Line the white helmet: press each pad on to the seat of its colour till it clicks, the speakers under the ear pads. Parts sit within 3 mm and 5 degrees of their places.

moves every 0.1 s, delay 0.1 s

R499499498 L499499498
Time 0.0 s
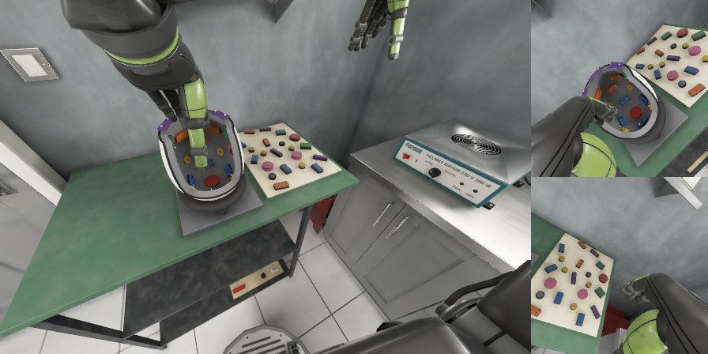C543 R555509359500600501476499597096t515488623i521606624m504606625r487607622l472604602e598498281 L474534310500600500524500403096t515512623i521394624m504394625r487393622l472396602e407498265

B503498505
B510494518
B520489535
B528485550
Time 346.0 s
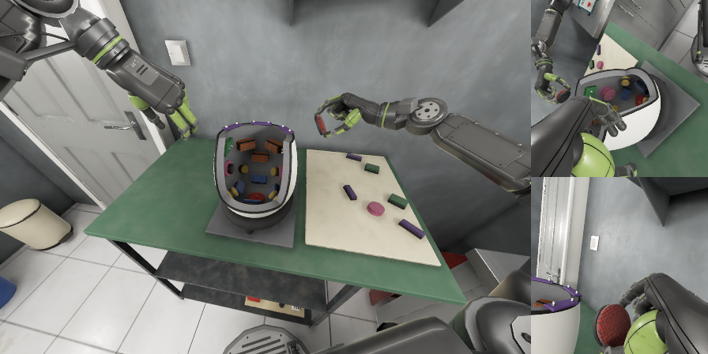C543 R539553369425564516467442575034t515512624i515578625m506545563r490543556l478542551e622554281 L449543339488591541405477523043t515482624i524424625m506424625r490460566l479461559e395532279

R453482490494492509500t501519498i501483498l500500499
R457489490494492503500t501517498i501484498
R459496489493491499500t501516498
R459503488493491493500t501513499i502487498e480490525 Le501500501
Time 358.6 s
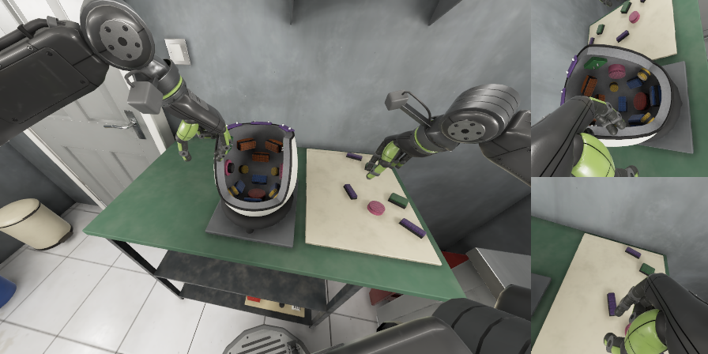C543 R572575337469595501543513589015t515525624i515568625m506543574r490540566l479539560e628553264 L466556330471596505416477451050t515486624i524421625m506421625r490460566l479461559e399528281

R547534484494517493500 L524516489501470496500
R546533483496517492500 L524516489502471495500
R544532482498516490500 L523515490503473494500
R540529482500514489500e499513472 L521515491503476494500
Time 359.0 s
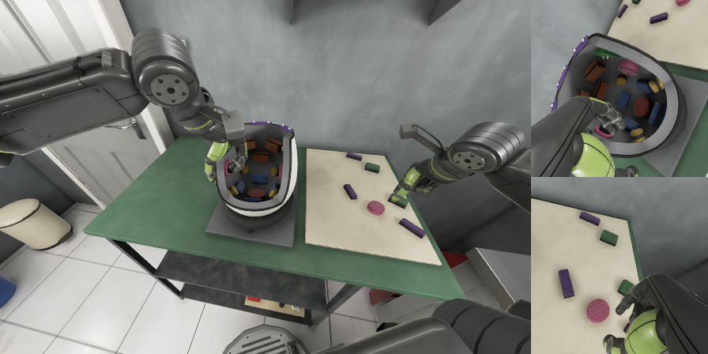C543 R594590331478598499566516573017t515524625i515569625m506543574r490540566l479539560e630562252 L477564326477597494445482419050t515486624i524421625m506421625r490460566l479461559e404526284

R533525483501511489500e498511475 L518513492504479495500
R526522485502508489500e498507478 L515511493504483495500
R518519489503505491500e498504482 L511510494503488496500
R507515494e498502490 L505511496501494498500
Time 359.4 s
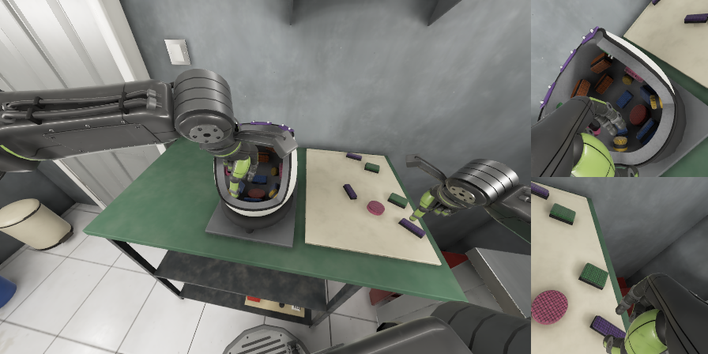C543 R610603325494600503580503560017t515524625i515569625m506543574r490540566l479539560e629566240 L486570323487599494472490404050t515486624i524421625m506421625r490460566l479461559e410524287

R500511498e499500497 L500509498
R499505499500500499500 L498505499
hold
hold
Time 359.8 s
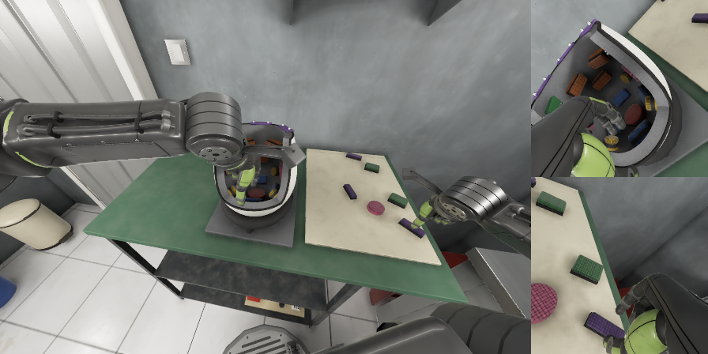C543 R612608323498600505581499559017t515524625i515569625m506543574r490540566l479539560e628567238 L488574322489599494477492403050t515486624i524421625m506421625r490460566l479461559e412526288

hold
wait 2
R498499500
hold
hold
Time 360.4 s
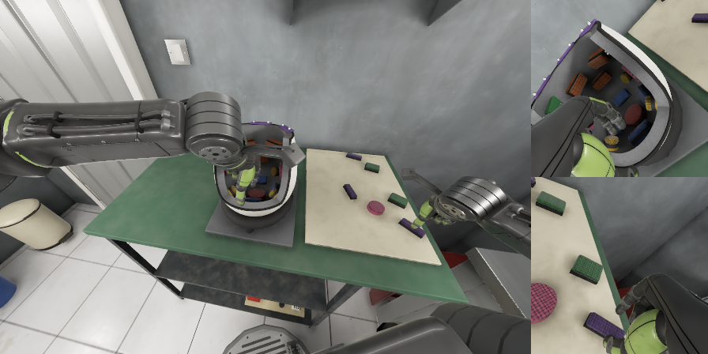C543 R612608323498600505581499559017t515524625i515569625m506543574r490540566l479539560e628567238 L488574322489599494477492403050t515486624i524421625m506421625r490460566l479461559e412526288

R499498499
hold
R499499499 Lt500497500i500503500m500503500
R499505498 L499504500t500491500i500504500m500504499r500500499
R500511498500501500500 L498510500t500497500i500503500m500502500r500500501
R500512498 L498514499t501489499i500505500m500505499r500500499l500499499
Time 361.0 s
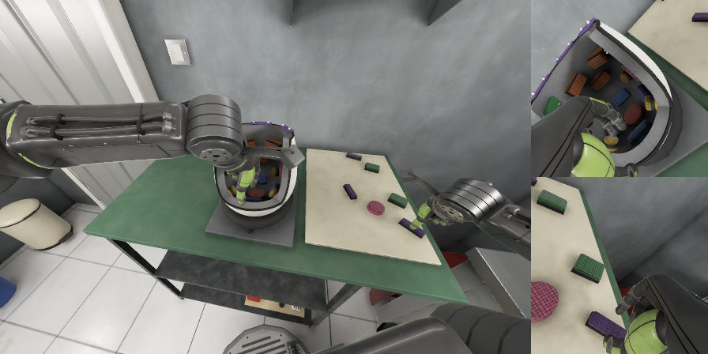C543 R612610323498600505581499559017t515524625i515569625m506543574r490540566l479539560e628567238 L488575322489599494477492403042t515481624i524424625m506424625r490460566l479461559e412526288

R500510499t500502499 L497516499501499500500t500503500i500499500m500500501r500500501l500499500
R499508498i500498500 L497516498i500499500m500499500
R499505498t500506500i500496500 L498514498500500500500l500500501e499504501
R499502499t500504500 L498511498
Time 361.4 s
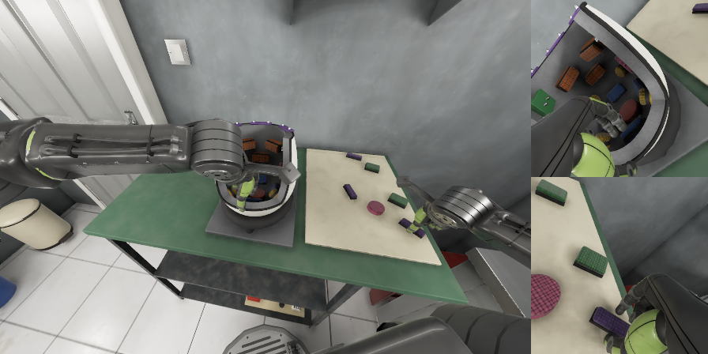C543 R612615323498600505581499558015t515526624i515569625m506543574r490540566l479539560e629566237 L487583322489599495478492403042t515481624i524424625m506424625r490460567l479460559e411530289

Ri500496500 L498507498r500500499
Rt500500499i500499500 L498504498
Rt501513496i502487496m500500499r500500498l500500499 L499502499t500495500i500504500m500504500
R499495499t504532487i506469487m500500497r500500497l500500497 L499501499i500505500m500505500
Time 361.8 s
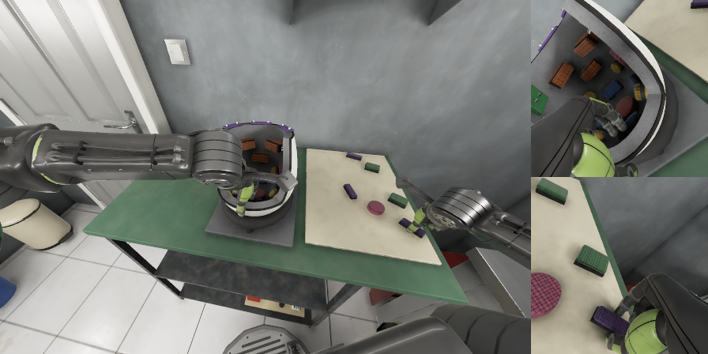C543 R612615323498600505581499558010t515529624i515565625m506543574r490540566l479539560e629566237 L486586322489599494478492403044t515483624i524424625m506423625r490460566l478461560e410531289

R499492499t506546474i509457473l501500497
R499487499t507547472i510456471m500500497r500500497 Lt500496500i500505500m500505500
R499484499t506544474i509458473m500500497r500500497l501501497 Li500504500m500505500
R499489499t506539478i509459477m500500497 Lt500502500i500505500m500505500
